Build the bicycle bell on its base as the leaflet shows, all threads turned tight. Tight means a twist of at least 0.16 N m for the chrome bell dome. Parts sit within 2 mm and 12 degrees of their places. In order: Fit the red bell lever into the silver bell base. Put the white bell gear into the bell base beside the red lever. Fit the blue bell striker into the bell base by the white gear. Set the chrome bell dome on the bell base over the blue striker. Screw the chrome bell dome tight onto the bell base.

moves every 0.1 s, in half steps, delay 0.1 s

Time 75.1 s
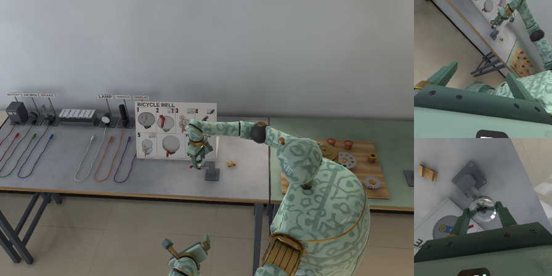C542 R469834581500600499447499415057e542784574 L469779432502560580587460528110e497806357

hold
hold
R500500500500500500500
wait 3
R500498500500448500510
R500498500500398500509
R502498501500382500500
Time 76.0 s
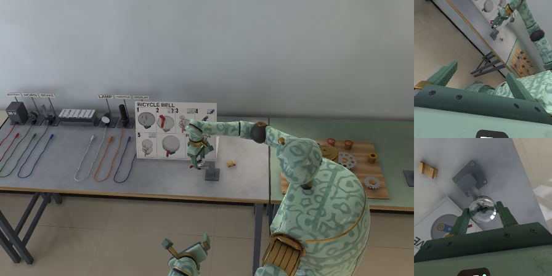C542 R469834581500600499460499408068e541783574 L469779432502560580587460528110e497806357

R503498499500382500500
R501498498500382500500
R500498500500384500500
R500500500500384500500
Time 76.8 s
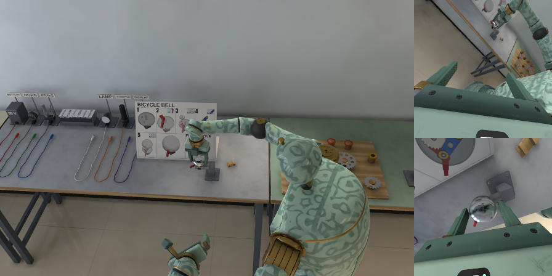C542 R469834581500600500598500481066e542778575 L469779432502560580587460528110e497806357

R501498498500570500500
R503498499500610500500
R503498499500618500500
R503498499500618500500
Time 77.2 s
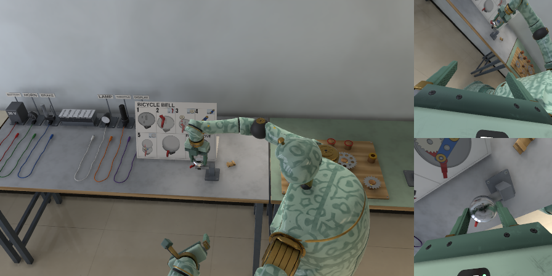C542 R469834581500600500589500454058e542778575 L469779432502560580587460528110e497806357

R502498501500618500500e499518497
R500498500500618500500
R500498500502616501500
R500498500502616501500
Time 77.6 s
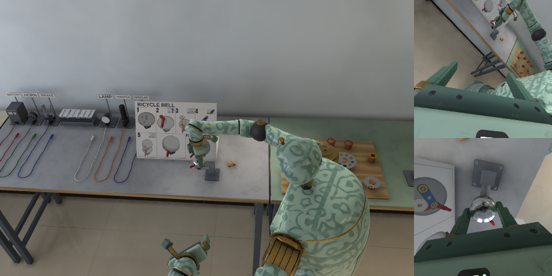C542 R469834581500600500530500405058e541782574 L469779432502560580587460528110e497806357

R502498501500600500510
R502498501500518500508
R501498498500430500500
R501498498500390500500
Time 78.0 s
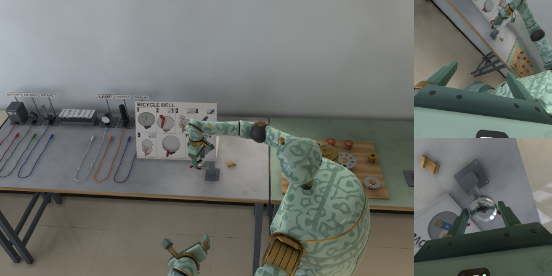C542 R469834581500600499458500409066e541783574 L469779432502560580587460528110e497806357

R501500498500382500500
R500500500500382500500
R500498500500384500500
R501498498500384500500
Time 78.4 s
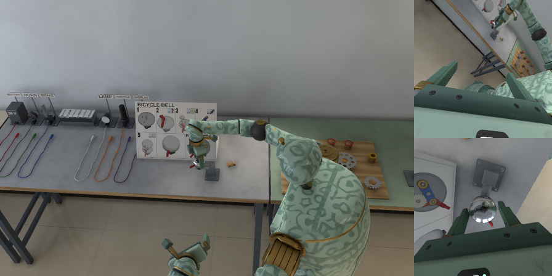C542 R469834581500600500547500412066e541780574 L469779432502560580587460528110e497806357

R503500499500384500500
R502498501499384502500
R502498501498398499486e500500500
R500498500500482500500
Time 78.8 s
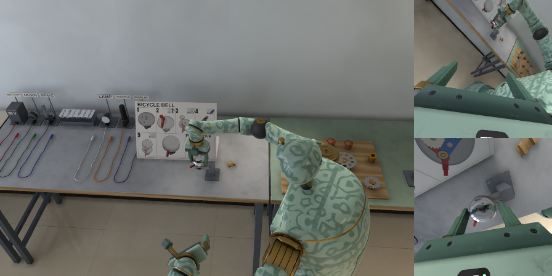C542 R470834581500600500595500470066e542778575 L469779432502560580587460528110e497806357

R500500500500570500500
R503500499500610500500
R502500501500618500500
R502500501500618500500
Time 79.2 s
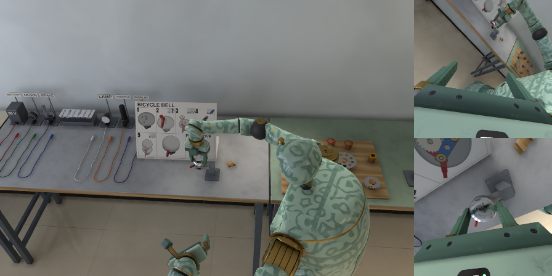C542 R469834581500600500589500454057e542779575 L469779432502560580587460528110e496806357

R502500501502618501500
R502500501500618500500
R500500500500618500500
R500500500500616500500
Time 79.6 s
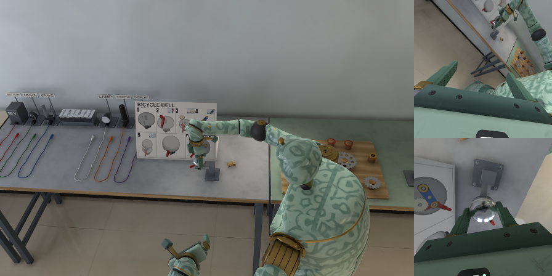C542 R469834581500600500530500405057e542782575 L469779432502560580587460528110e496806357

R502500501500600500510
R502500501500518500509
R501500498500430500500
R501498498500390500500
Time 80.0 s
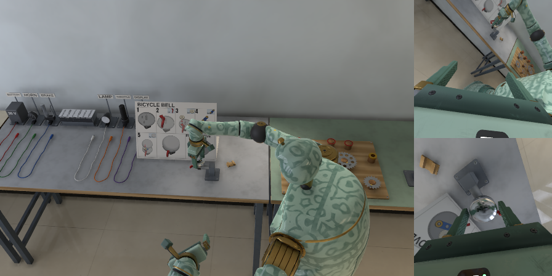C542 R469834581500600500463500407066e542783574 L469779432502560580587460528110e496806357

R501498498500382500500
R500498500500382500500
R500498500500384500500
R501498498500384500500
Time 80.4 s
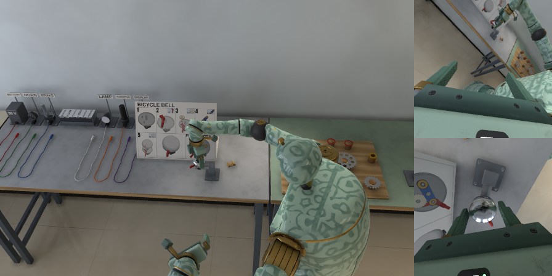C542 R469834581500600500547500412066e542780575 L469779432502560580587460528110e496806357

R503498499500382500500
R502498501500382500500
R500500500500400500485
R500500500500484500500
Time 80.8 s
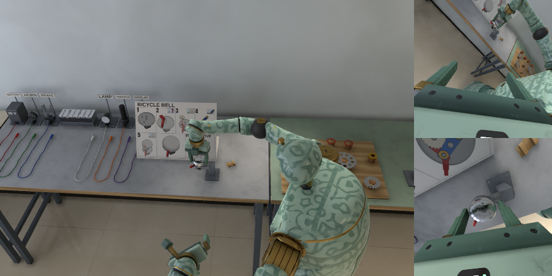C542 R470834581500600500598500481066e542778575 L469779432502560580587460528110e496806357

R503498499500570500500
R503498499500610500500e498516499
R501498498500618500500
R501498498500618500500
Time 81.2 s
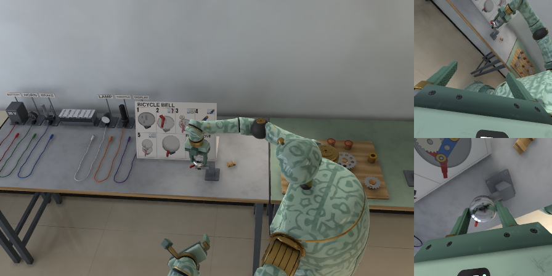C542 R469834581500600500589500454057e542779575 L469779432502560580587460528110e496806357

R502498501500616500500
R502498501500616500500
R502498501500618500500
R502498501500618500500
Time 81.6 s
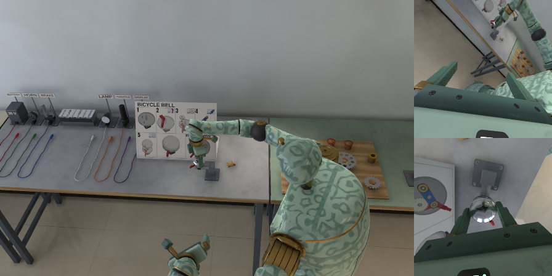C542 R469834581500600500520500402057e542782574 L469779432502560580587460528110e497806357

R502498501500608500500
R502498501500568500500
hold
hold
